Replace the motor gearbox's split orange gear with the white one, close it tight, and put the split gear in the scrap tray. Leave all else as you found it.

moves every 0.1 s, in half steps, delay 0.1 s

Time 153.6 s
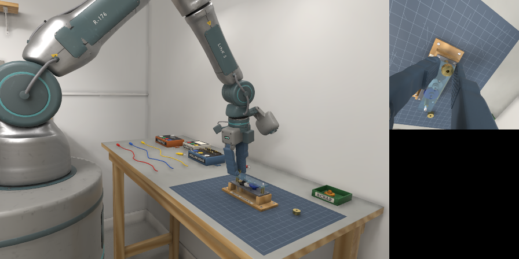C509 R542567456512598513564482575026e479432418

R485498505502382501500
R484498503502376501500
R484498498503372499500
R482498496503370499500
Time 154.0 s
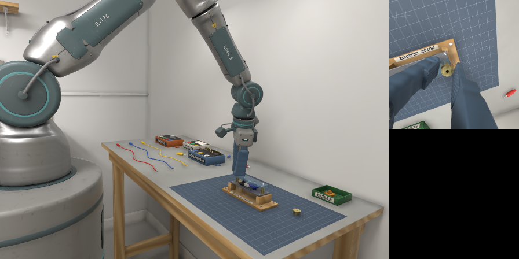C509 R540567456498598518488482598026e481434417

R484498492500370500500
R487498489500372500500
R492498488500372500500
R492498486500372500500
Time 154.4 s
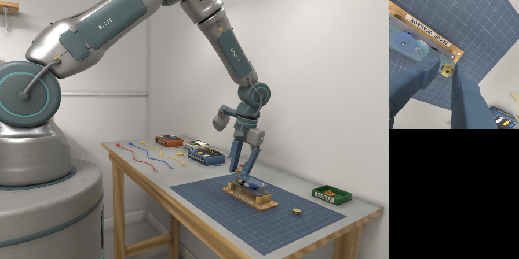C509 R538567455487599511422483560026e484438418

R495498485500372500500
R497496484500372500500
R502496484500372500500
R505498487500372500500
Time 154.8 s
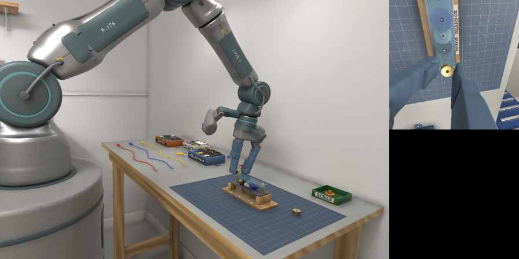C509 R537567452484599495407483466026e485440422

R509498488500374500500
R510498491501374498500
R511498493501372498500
R512498496501372498500
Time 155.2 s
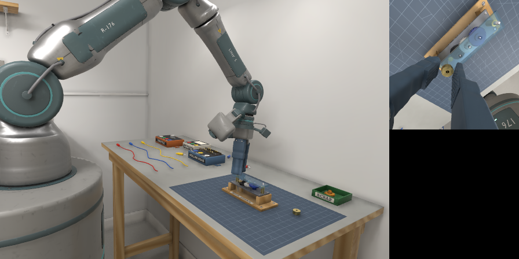C509 R539567450494599485468484407026e483439424

R513498500500372500500
R509500504500388500475
R505498504501432498500
hold
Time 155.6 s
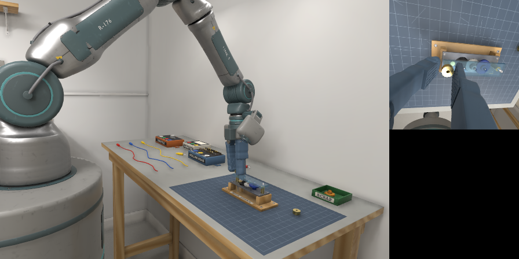C509 R542567450508599485546483413025e480437425

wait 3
R499498497500500500500
hold
hold
R495498496500548500500
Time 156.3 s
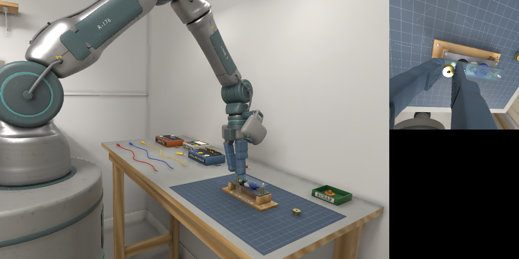C509 R542567451509599486550483415019e479436425

R491498496500596500500
R488498498500622500500
R487498500499622502500
R489498502499624502500
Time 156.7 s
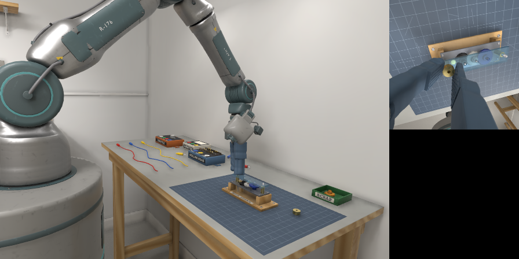C509 R540567450501599483501483401018e481438425

R490498505497624501500
R491498507498624499500
R493498508498624499500
R495498509500624500500
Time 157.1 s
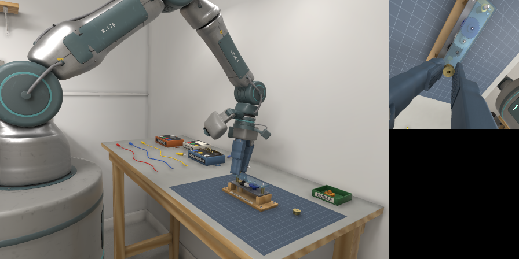C509 R538567451487599489427483434018e484441424

R496498509500624500500
R498498510500624500500
R500498511500624500500
R503498510500624500500
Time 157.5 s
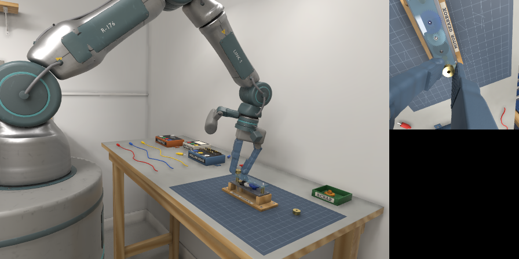C509 R537567453483599502402483512018e485440420

R505498508499622502500
R506498507499622502500
R509498505500624500500
R510498502500624500500
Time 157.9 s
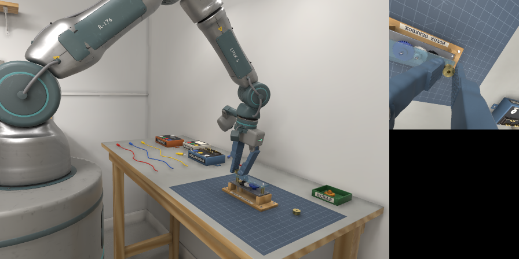C509 R539567455490598515444482581018e484437417

R509498499500622500500
R510498497497618501500
R508498495497614501500
R507498494500608500500
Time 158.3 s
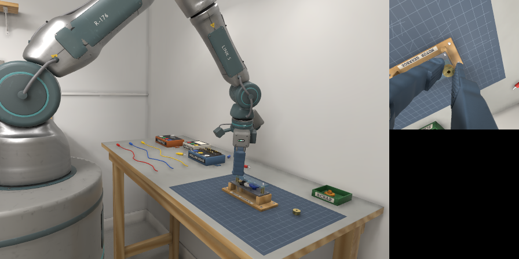C509 R541567456504598517524482595018e481434417

R505498491500604500500
R504498491500604500500
R502500490498604499500
R499500491498596499500
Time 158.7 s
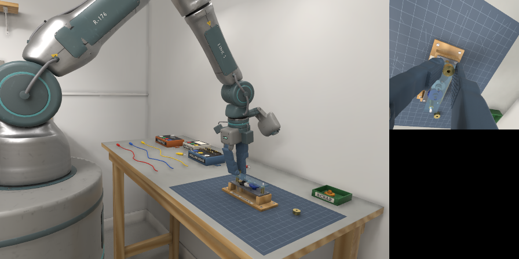C509 R543567455514598510582482555019e478432418

R500500494498564499500
R499500497500528500500
hold
hold
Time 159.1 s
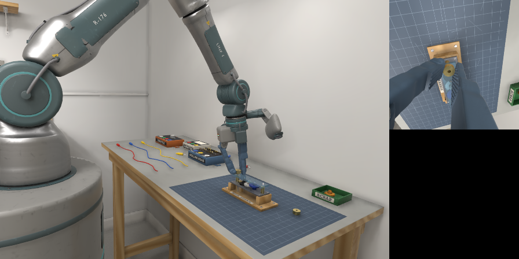C509 R543567453518598503598482513018e477432421

R499500497500530500500
R498500495500556500500
R498500495500548500500
hold
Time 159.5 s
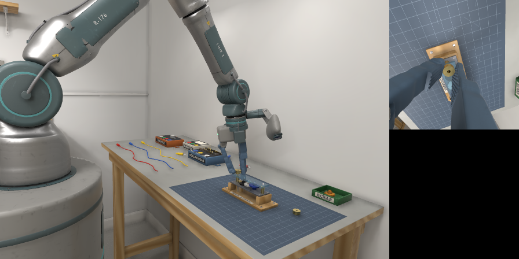C509 R543567453518598500598482496019e477433421

hold
hold
R498500499500502500510
R498500499500502500508
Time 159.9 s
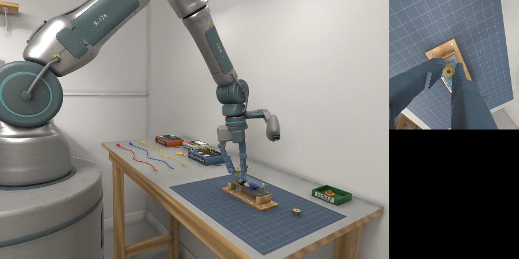C509 R543567453518598498598482487019e477433422

hold
hold
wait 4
R499494497
R499488497
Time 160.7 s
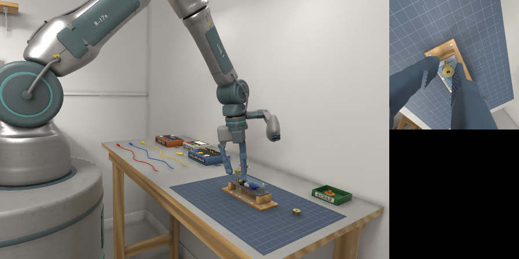C509 R543567453518598498597482486027e477433422

R499476497
R501470496500494500500
R514470486500466500500
R527478474500434500500
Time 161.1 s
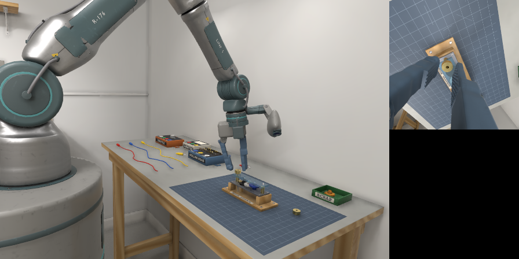C509 R543564452518598498598482488027e476431420

R538486461502412501500
R541492458502406501500
R542498456503406499500
R540502457501406498500
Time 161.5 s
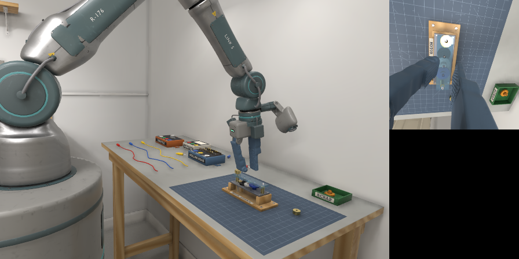C509 R551561445515599509587483546027e479430413

R538506455501404498500
R541508453501398498500
R544510452503394499500
R544514450503390499500
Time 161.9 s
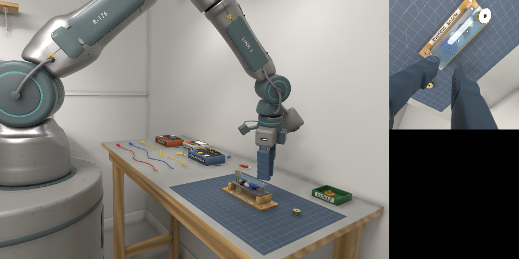C509 R560563435507598516538482591027e486435406

R542518450501388498500
R541526449501386498500
R537532452501388498500
R530542460501394498500
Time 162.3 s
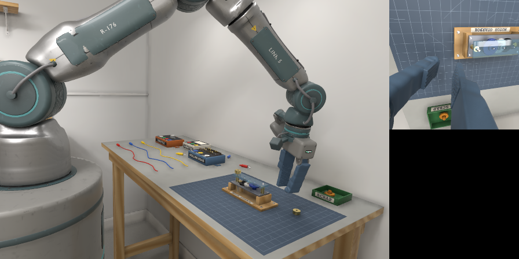C509 R569567425493598517463482591027e497445401

R521544472501408498500
R509534486500444500500
R501516496498478499500
R496504500
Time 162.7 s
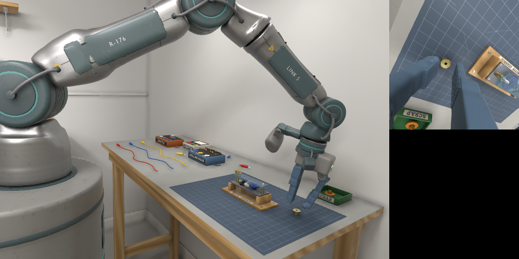C509 R573575420486598512423482561027e505457400

hold
hold
hold
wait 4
R497508501
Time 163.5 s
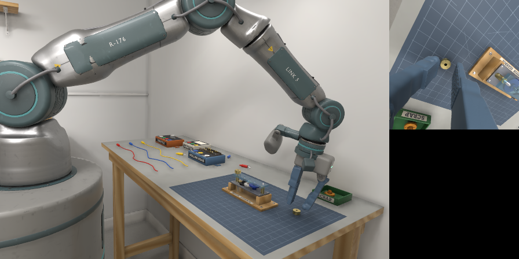C509 R573576420486598511422483560027e505457400

R498520499
R498526499
R498524499
R498516499
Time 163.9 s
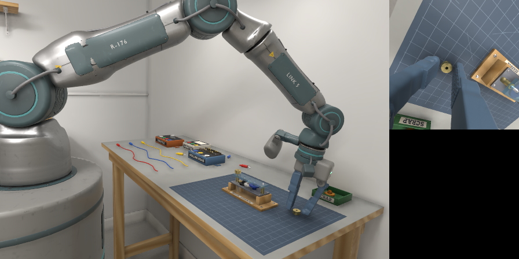C509 R573580420486598511422482560027e506460400

R498510499
hold
hold
R497498501500500500474
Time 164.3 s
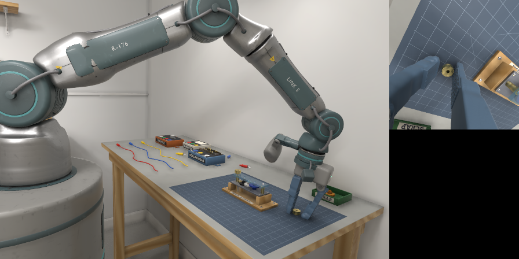C509 R573582420486598511422483560027e507461400

hold
hold
hold
hold
hold
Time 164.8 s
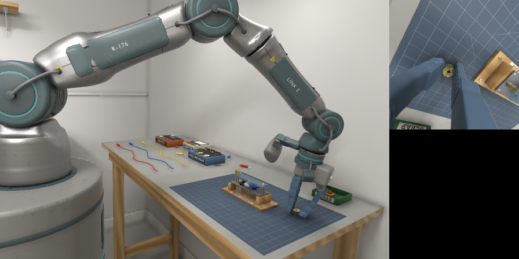C509 R573583420486598511422482560019e507462401

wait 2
R496494499
R496486500500492500500
R494472500501458498500
R490460503501420498500
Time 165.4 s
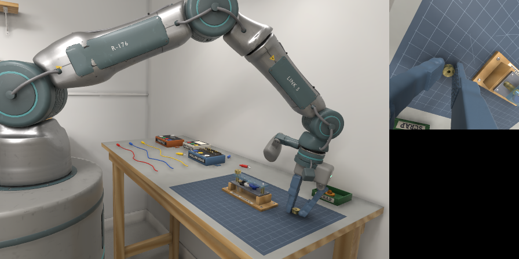C509 R573581420486598510420482557019e507461400

R485454505500398500500
R480456507500394500500
R476460508500394500500
R471462508500394500500
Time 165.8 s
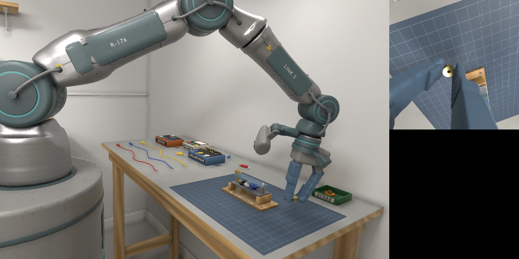C509 R571574420483599501401483501019e504457404

R471464510500394500500
R469466514500394500500
R467470515500394500500
R466472517500394500500
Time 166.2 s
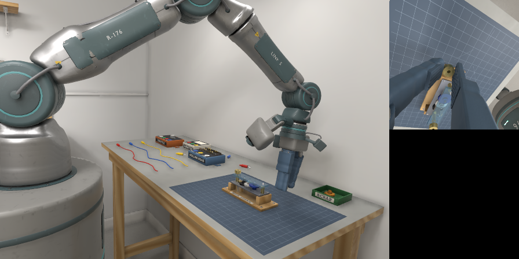C509 R565567423488599488433483427019e498450408

R466476517500394500500
R465480519501394498500
R466492517501400498500
R471502515501412498500
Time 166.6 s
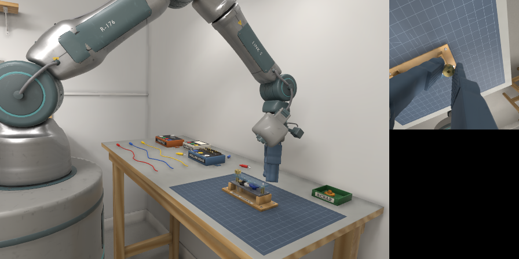C509 R559563426498599483491483402019e490440412

R484508509500446500500
R494510504500478500500
hold
hold
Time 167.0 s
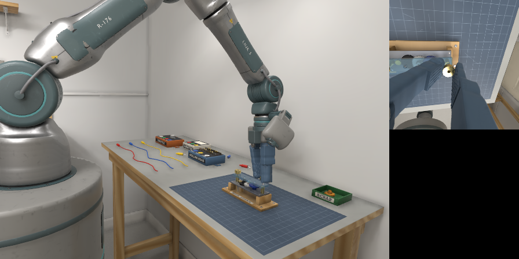C509 R556565428506599484532483407019e486437413

R496496499
hold
hold
hold
R498500499494500498500
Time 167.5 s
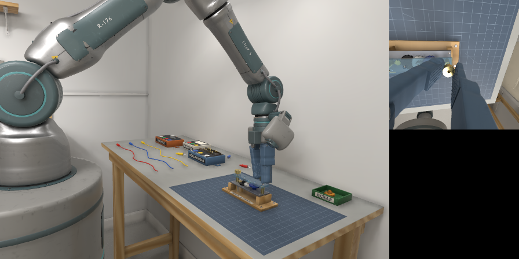C509 R556565428506599484532483407019e486437413

R499500497491498496500
R498502499
R497504501496500499500
R498506499
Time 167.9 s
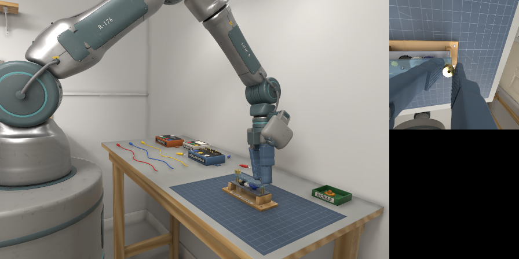C509 R556566428507598480532479408019e486438414

R498504499
hold
hold
R492500499501550498500
R487500500501598496500
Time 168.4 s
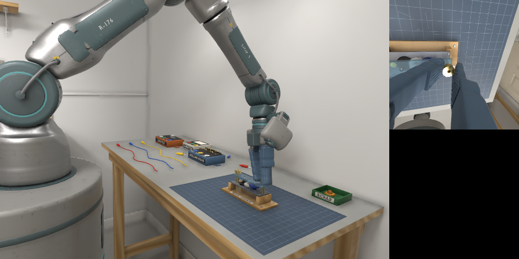C509 R556566428507598479532478408019e487439415

R487500501502626494500
R486500503502628494500
R487500506502630494500
R488500508504628495500
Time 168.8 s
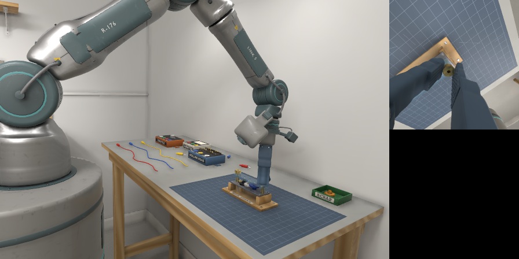C509 R554566428494598480459479411019e490442415

R491500512504628495500
R493500512503628497500
R495500513501630496500
R500500513501630496500
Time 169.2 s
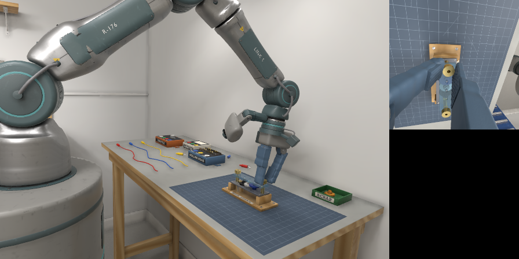C509 R552566430484598493405483476019e492443411

R502500511501630496500
R505500510501628496500
R505500508501628496500
R508500507500628496500
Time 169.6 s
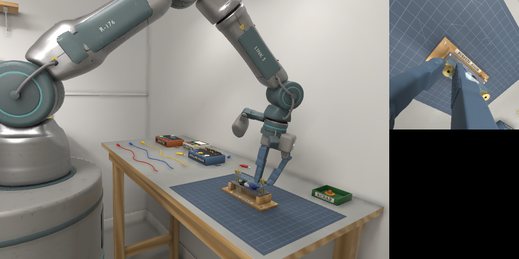C509 R553567432486599508421484559019e492441407

R509500505499628497500
R510500502501628498500
R509500499501628498500
R508500496499626497500
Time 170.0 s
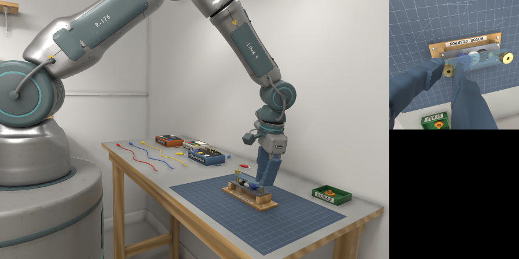C509 R555567434500599516497484599019e489437405

R507500494499620497500
R505500493501616498500
R503500493501610498500
R502500490501608498500
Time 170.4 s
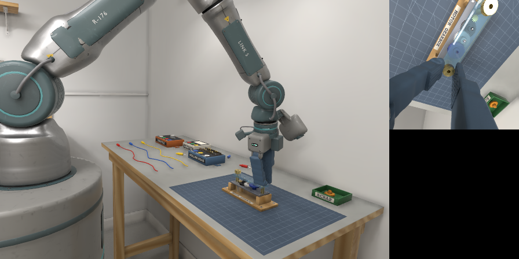C509 R557567433512599512564483575018e486434407

R499500491500606500500
R497500490500606500500
R495500490500606500500
R493500489500612500500
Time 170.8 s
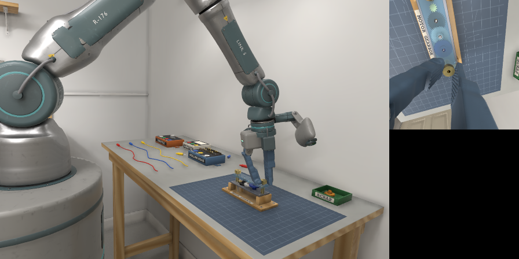C509 R558567431517599501598483510019e484434409

R493500491500614500510
R492500493500584500507
hold
R496498499500508500500
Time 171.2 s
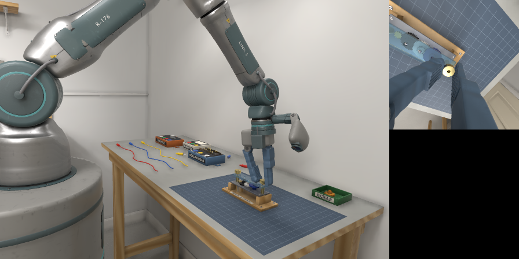C509 R557567429514599490577483439019e485436412

R496498500500496500500
R501498503500460500500
R504496506500416500500
R505496510500390500500
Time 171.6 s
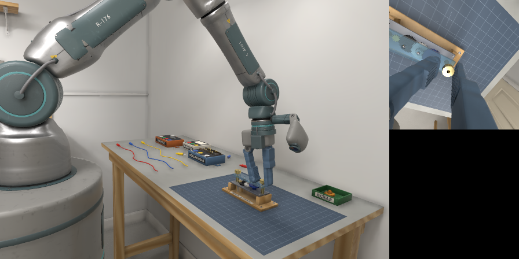C509 R557567429514599490577483439026e485436412

R502496511501388498500
R501496513501392498500
R498496512503394499500
R494496511502392501500
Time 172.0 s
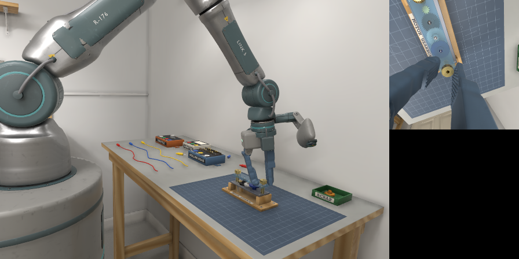C509 R558567431517598501598483509026e485434409

R492498510502390501500
R489498511503390499500
R488498510503384499500
R485496507503378499500
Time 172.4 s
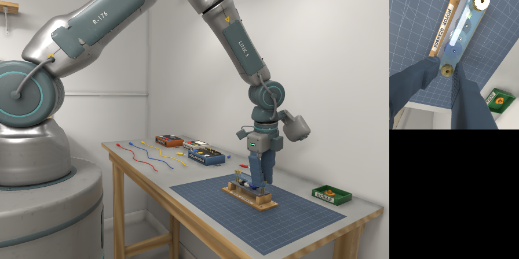C509 R557567433512599511572483567026e486435406

R484496503502372501500
R483498500502372501500
R484498498503372499500
R482498496503372499500
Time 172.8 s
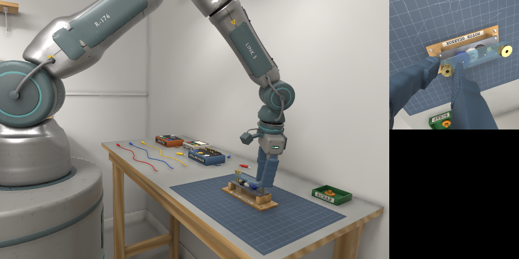C509 R555567434499598517497483598026e489438405

R484498492500372500500
R487498489500372500500
R492498488500372500500
R495498485500372500500
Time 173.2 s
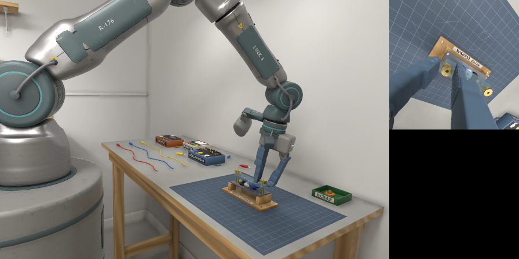C509 R552567433487599511422483560026e492441407

R497496486500372500500
R499496485500372500500
R503498486500374500500
R507498488500374500500
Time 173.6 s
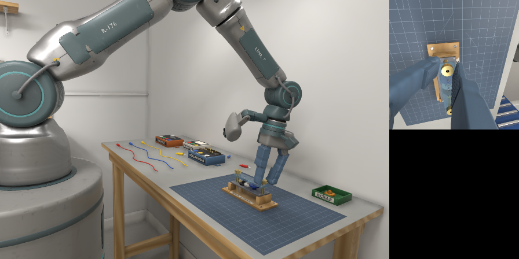C509 R552567430483599496404483476026e492443410

R507498492500372500500
R509498493501372498500
R512498496501372498500
R511498500501374498475
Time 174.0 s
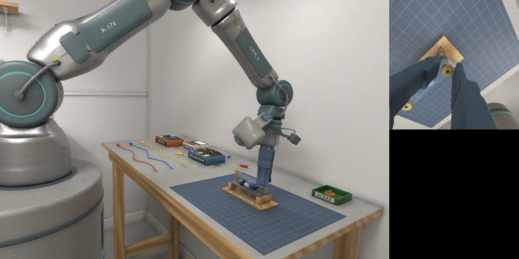C509 R554567428494599484469483407026e490441413

R507498503500404500500
R503498503500452500500
hold
hold
